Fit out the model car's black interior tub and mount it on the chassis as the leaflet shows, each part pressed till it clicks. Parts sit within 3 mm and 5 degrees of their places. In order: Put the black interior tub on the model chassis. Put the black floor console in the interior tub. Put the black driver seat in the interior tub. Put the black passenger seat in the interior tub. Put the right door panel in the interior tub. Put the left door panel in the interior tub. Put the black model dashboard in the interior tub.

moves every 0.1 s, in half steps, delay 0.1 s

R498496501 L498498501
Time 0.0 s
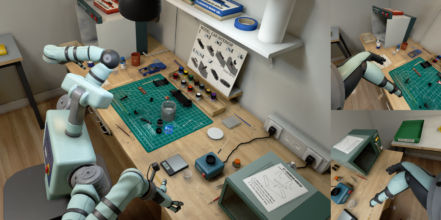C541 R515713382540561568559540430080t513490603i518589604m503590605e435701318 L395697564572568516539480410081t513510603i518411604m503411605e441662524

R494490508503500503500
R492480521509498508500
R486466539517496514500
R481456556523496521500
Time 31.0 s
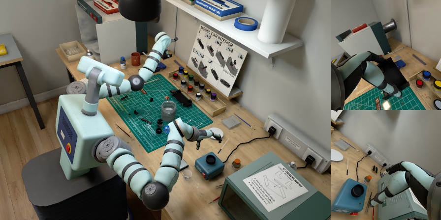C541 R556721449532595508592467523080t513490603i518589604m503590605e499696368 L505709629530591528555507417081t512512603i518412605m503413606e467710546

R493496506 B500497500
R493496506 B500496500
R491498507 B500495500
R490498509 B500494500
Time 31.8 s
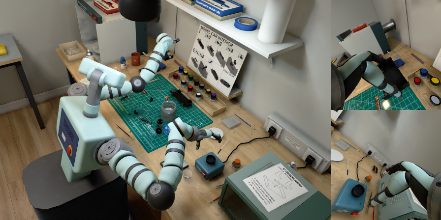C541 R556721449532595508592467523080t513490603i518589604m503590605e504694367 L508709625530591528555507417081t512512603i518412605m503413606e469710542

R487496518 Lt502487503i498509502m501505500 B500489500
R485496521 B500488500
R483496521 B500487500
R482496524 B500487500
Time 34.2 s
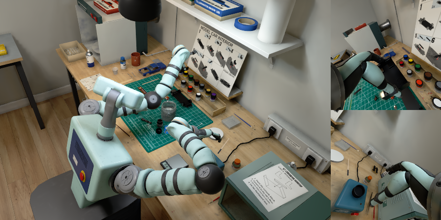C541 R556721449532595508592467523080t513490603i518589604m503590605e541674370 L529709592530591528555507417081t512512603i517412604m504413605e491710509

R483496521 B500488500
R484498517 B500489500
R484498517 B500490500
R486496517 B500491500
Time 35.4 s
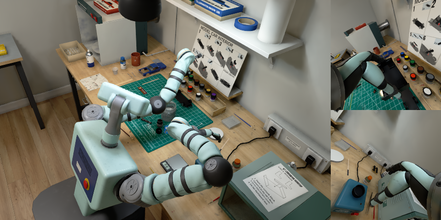C541 R556721449532595508592467523080t513490603i518589604m503590605e546668373 L535709584530591528555507417081t511513602i519413605m504414606e497710500

R496496501
hold
hold
hold
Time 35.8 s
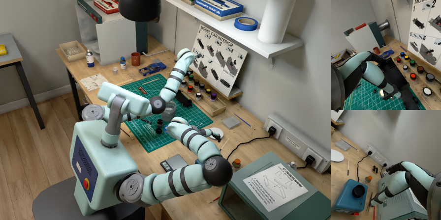C541 R555720450532594508592467523080t513490603i518589604m503590605e546668373 L535709584530591528555507417081t511513602i518412605m504414606e497710500

L495514506
L494534516
L494550531t502486503m499504500
L493562541498500501500
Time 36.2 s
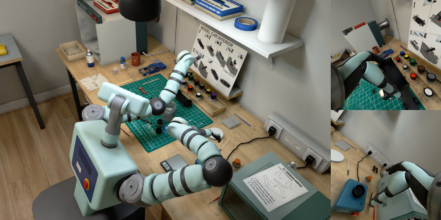C541 R556720450532595508592467523080t513490603i518589604m503590605e546668373 L535714587530591528555507417081t512513602i518412605m504414606e497713501

L493578533496500501500
L492592517494500502500
L496598507494500500500t500488503i499509503m500506501
L496598507494500500500
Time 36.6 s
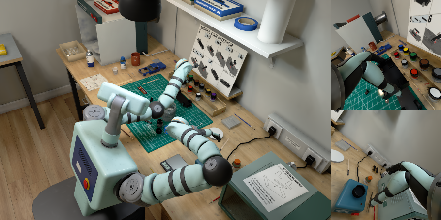C541 R555720450532595508592467523080t513490603i518589604m503590605e546668373 L534733593529592524555505417081t513511603i518411604m503413605e495722505

L495596506492502500500
L497590505
L497566503496500501500t499486503i500507502m501503500
L496540501496500501500
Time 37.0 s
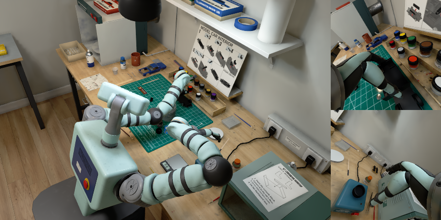C541 R555720450532595508592467523080t513490603i518589604m503590605e546668373 L534754594529594520554501416081t513513602i518413605m503415606e493733505

L496520501
L496508499
hold
hold
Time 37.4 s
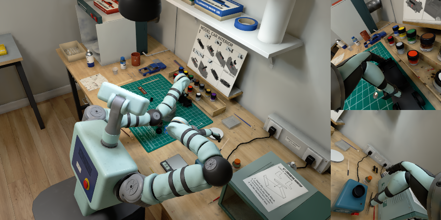C541 R555720450532594508592467523080t513490603i518589604m503590605e546668373 L534759594529594519554500416081t512511603i518412605m504413606e492736506

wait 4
L498496499
hold
hold
L503506497501500498500
L509516495
L507522496
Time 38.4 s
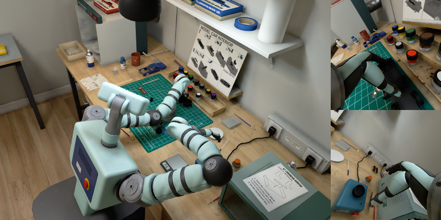C541 R555720450532594508592467523080t513490603i518589604m503590605e546668373 L535760594530594519554500416081t512511603i518412605m504413606e492737506

L499526498
L498520499
L498512499t500488503i499509503m500506501
L498508499
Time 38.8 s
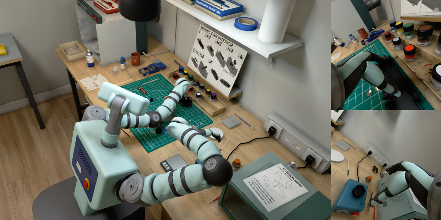C541 R556720450532595508592467523080t513490603i518589604m503590605e546668373 L535766594530594519554500416081t512512603i518410604m504412605e491739506

L498504499
hold
hold
hold
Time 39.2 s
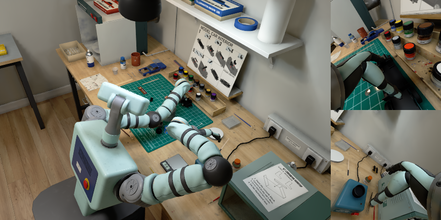C541 R556720450532594508592467523080t513490603i518589604m503590605e546668373 L535767594530594519554500416081t512514602i518411604m503412606e491740506

L498504499t500480504i499512503m500508500
L498510499t500478504i499513503
L498516499i499514503
L498522499m500509501
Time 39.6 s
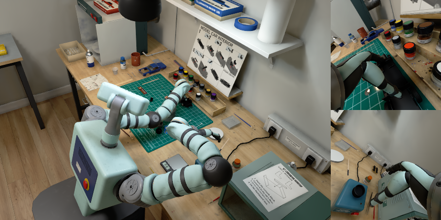C541 R555720449532594508592467523080t513490603i518589604m503590605e546668373 L535767594530593520554501416081t513513602i518410604m504412605e491740506

L498526501
L499530502t499478504m499509501
L497530505498498501500
L497526505
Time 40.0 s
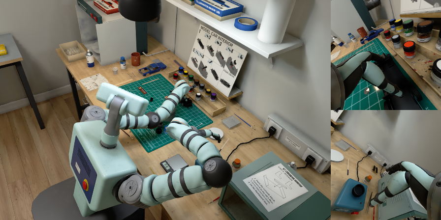C541 R555720449532594508592467523080t513490603i518589604m503590605e547668373 L535768593530593520554501416081t515513602i519410604m504411605e490741506

L499518504
L499508502
L499500502
L499492502
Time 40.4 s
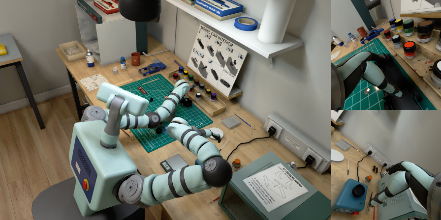C541 R556721449532595508592467523080t513490603i518589604m503590605e547669374 L535768594530593520554500416081t514513602i519410604m504412605e491741506

L496490501
L496488499
L497486497
L497488497t502477504i500515504m501509501
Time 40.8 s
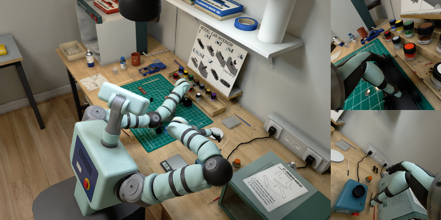C541 R556721450532595508592467523080t513490603i518589604m503590605e546668373 L535767594530593519555500416081t513513602i518411604m503411605e491740506

hold
hold
hold
hold
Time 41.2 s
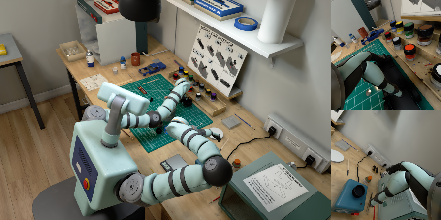C541 R556720450532594508592467523080t513490603i518589604m503590605e546668373 L535766594530593520555500416081t514512603i519410604m503411605e491740506

hold
L498500499
L498504499
L496506499
L498506499t500484504i499512504m500507501
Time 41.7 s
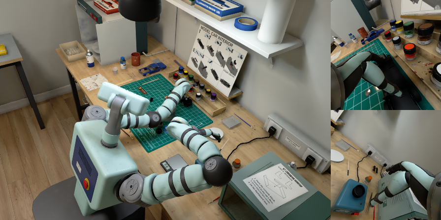C541 R555720450532594508592467523080t513490603i518589604m503590605e546668373 L535767594530593520555500416081t514512603i519410604m503411605e491740506

Lt500495501i500504501m500502500
Lt500501500i500499500m500499500
L498500499i500498499m500498499
Lt500501500i500498499m500497499
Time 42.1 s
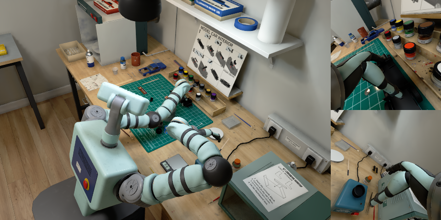C541 R555720450532594508592467523080t513490603i518589604m503590605e546668373 L535767594530593520555500416081t514515602i519409604m503411605e491740506

Li500497498m500497499
Lt500502499i500493496m500494497
Lt499508495i500485490m500490494
Lt499508494i499484487m500492495
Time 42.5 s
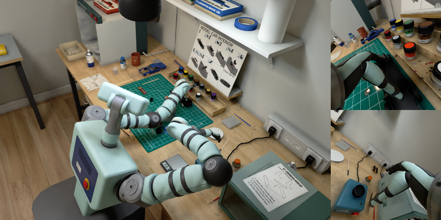C541 R555720450532594508592467523080t513490603i518589604m503590605e546668373 L535768594530593520555500416081t514517601i518407603m503406603e491740506

Lt498504496i499491492m501496497
Lt499499499i500502499
Lt500498501i500505503
Li500505504
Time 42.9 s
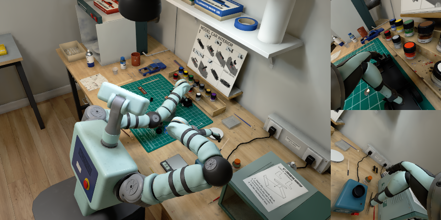C541 R555720450532594508592467523080t513490603i518589604m503590605e546668373 L535768594530593520555500416081t513522597i518397595m504400599e491741506

Lt500499501
Li500501501
hold
L498494499
L498478499
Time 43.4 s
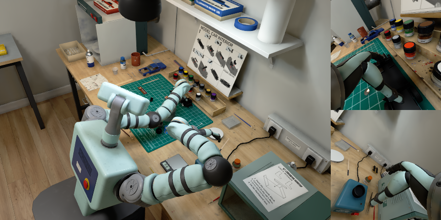C541 R556720450532594508592467523080t513490603i518589604m503590605e546668373 L535768594530593520555500416081t513520598i518401598m504401599e491740506

L498458501502502499500
L504442505505508503500
L512430511509516504500
L520430519514524504500
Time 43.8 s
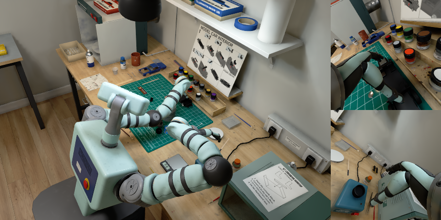C541 R555720450532594508592467523080t513490603i518589604m503590605e546668373 L536760595529593520552502415081t513520598i518401598m504401599e492737506

L523436522518530505500
L523440522518532505500
L523442521517534508500
L520444517517534508500
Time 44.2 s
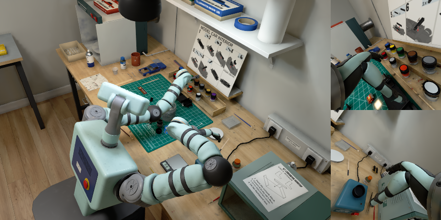C541 R556721450532595508592467523080t513490603i518589604m503590605e546668373 L541746600530592525533515407081t513520598i518401598m504401599e491732510

L515446516517532508500
L514450513517532508500
L509456510517532508500
L503462503515534508500
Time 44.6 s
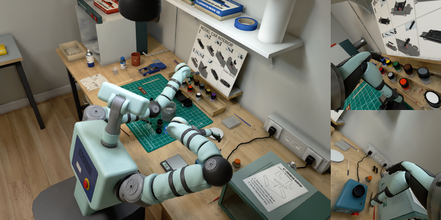C541 R555720450532594508592467523080t513490603i518589604m503590605e546668373 L546735604530591529508528404081t513520598i518401598m504401599e490729514

L498466499513534509500
L494470495512534511500
L494474493512534511500
L492476494512534511500
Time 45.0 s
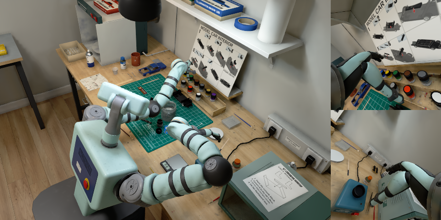C541 R555720450532595508592467523080t513490603i518589604m503590605e546668373 L546728604531590530481537409081t513520598i518401598m504401599e490729515

L492474494512532511500
L492474494511532509500
L491474492511534509500
L490474488512534511500
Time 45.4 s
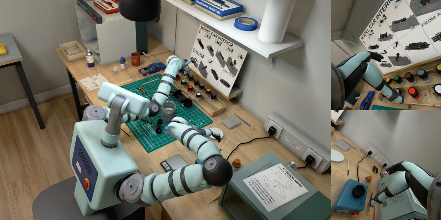C541 R555720450532594508592467523080t513490603i518589604m503590605e546668373 L545723603531590530456542421081t513520598i518401598m504401599e489729516

L486474487512534511500
L480476483512534511500
L477476478510534512500e502486499
L473476472510534512500
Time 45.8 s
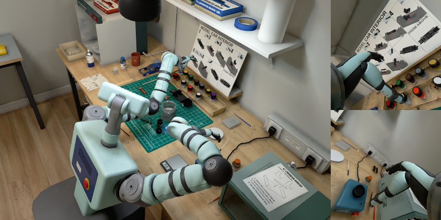C541 R555720450532594508592467523080t513490603i518589604m503590605e546668373 L543718600531590531433543439081t513520598i518401598m504401599e489728518

L468476468510534512500
L463476465510532514500
L462476463508532514500
L462478463508534512500
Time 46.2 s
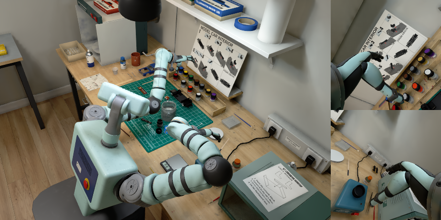C541 R555720450532594508592467523080t513490603i518589604m503590605e546668373 L536714594530590530417541462081t513520598i518401598m504401599e490724516

L462478463508532512500
L468482470505524511500
L479488477502516508500
L488492489501508504500
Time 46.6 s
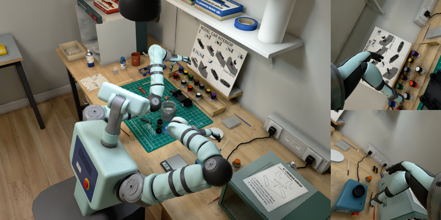C541 R555720450532594508592467523080t513490603i518589604m503590605e546668373 L529710587529591529407535485081t513520598i518401598m504401599e492719514

hold
L498498499
hold
R498494499 L497494497
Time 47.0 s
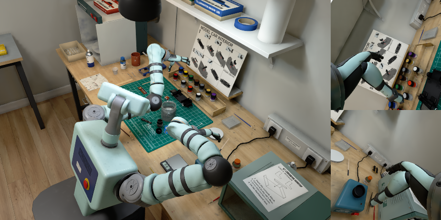C541 R555721450532595508592467523080t513490603i518589604m503590605e546668373 L528709585529591529406533489081t513520598i518401598m504401599e492717514

R495482497e498488501 L494478495e492488502
R494464495501500498500e491468498 L493458496499500498500e481474506
R493448496e489454497 L493444496501500498500e473464508
R493444496e489454497 L493444496e470464511
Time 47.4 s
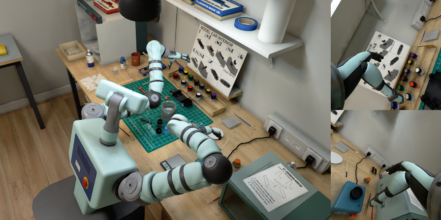C541 R555715449533594508591466523080t513490603i518589604m503590605e545665372 L527703585529591529407534488081t513520598i518401598m504401599e490713514

R498450499e491458498 L498452499e468466513
R502460501e496464501 L502462501e468470513
R505472503e499468504 L505474503498500501500e468478511
R502488501499500502500e504482507 L502492501e472494512
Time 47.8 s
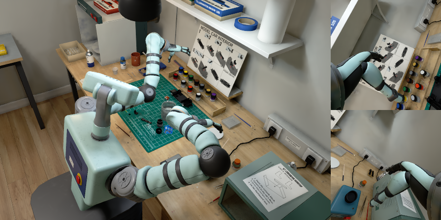C541 R555705449533594508591466523080t513490603i518589604m503590605e542654371 L527693585529591529407534488081t513520598i518401598m504401599e484705515

R500498500 L501504502e484508511
R500500500 L500504500500500500500e496508507
hold
hold
